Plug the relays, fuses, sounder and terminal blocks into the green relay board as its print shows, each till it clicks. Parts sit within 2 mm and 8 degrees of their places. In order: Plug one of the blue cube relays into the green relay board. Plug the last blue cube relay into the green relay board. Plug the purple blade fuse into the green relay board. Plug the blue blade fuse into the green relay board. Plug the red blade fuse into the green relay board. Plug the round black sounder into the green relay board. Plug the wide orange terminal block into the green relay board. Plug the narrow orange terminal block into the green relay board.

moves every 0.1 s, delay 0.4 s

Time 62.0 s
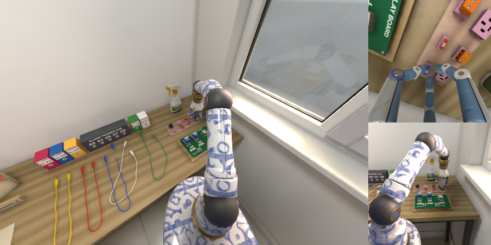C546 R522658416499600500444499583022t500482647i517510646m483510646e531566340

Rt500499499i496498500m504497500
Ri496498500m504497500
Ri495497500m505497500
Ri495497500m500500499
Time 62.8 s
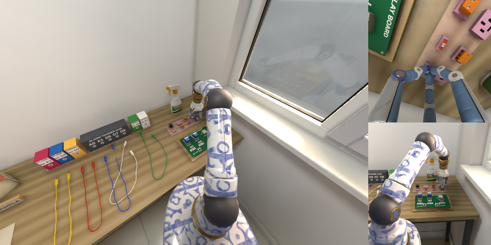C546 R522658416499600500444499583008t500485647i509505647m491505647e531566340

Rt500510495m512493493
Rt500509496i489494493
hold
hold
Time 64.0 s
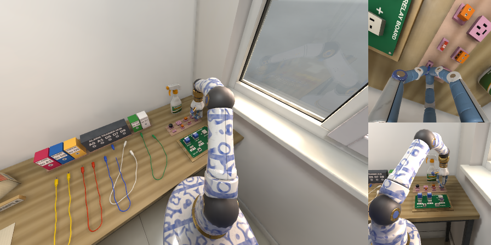C546 R522654414499600500444499583002t500486646i506503646m494504646e531563338

R502491444499501500500
R502492444
R502496446
R502502451
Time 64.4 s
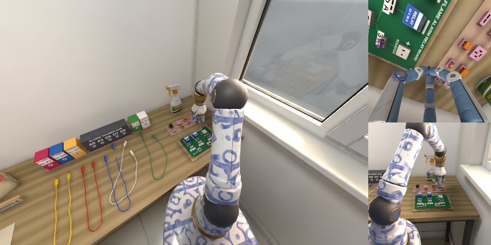C546 R523648395499600501444499583002t500486646i506503646m494504646e532549324

R501511463
R500517476
R500516489
R500511496
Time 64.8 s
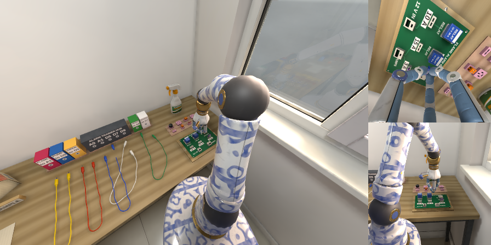C546 R524645372499600501444499583002t500486646i506503646m494504646e532538306

R500506499
hold
hold
R500500500
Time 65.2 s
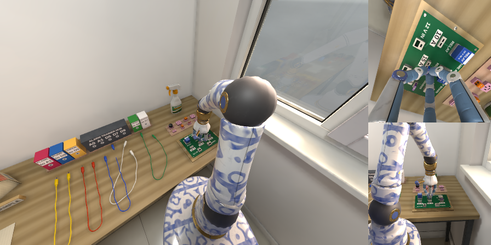C546 R524651363499600500444499583002t500486646i506503646m494504646e531536300

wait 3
R500501500499500500500
R500502501498501500500
R500503501
R501504501
R501504500
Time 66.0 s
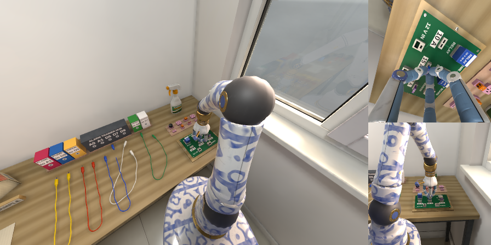C546 R524652363499600500444500583002t500486646i506503646m494504646e531536302

R500504500
hold
Rm510494494
R500501500
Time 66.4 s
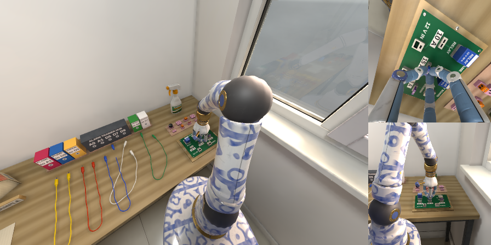C546 R524654364499600498445501584002t500486646i506503646m495504646e532537304

hold
hold
R500499500
R500498500
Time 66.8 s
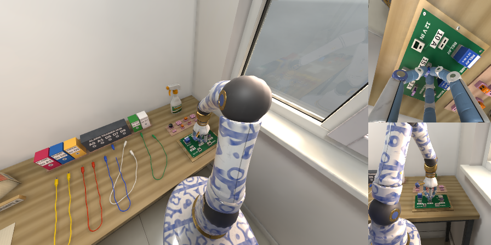C546 R524654364499600498445501584001t500487646i506503646m495503645e532537304

R500497500
R500496500
R500497500
R500497500
hold
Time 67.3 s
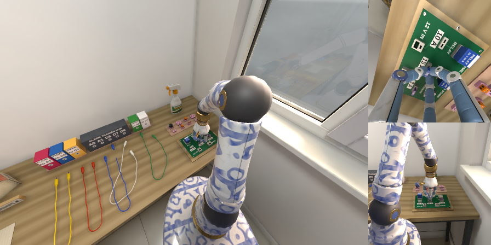C546 R524654363499600498445501584001t500487646i506503646m495504646e532537304

hold
hold
hold
hold
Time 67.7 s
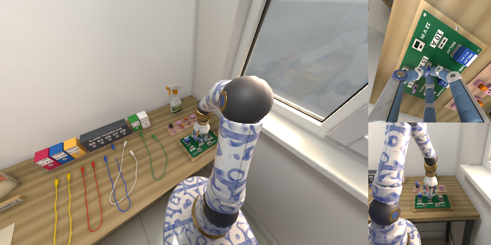C546 R524653363499600498445501584001t500487646i506503646m495504646e532537303

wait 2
R499501499502500498500
R499503498504500497500
R499503498503500497500
R500502500
R500502500
R500503500
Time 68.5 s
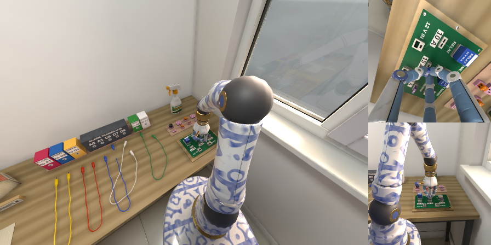C546 R524653363500600499445501584001t500487646i506503646m495504646e531537302

hold
hold
R500501500
hold
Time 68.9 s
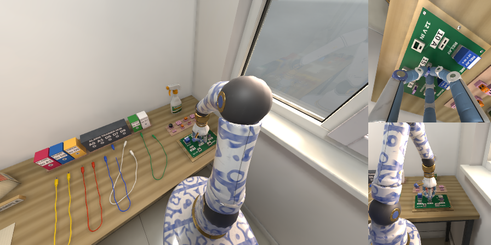C546 R524654363503600502445500584001t500487646i506503646m495504646e530536302

hold
R500502499t500514493i483490488m517490488
Rt500521487i474485478m526485478
R500504499t500523486i472484475m528483476
R500505500t500523486i472484475
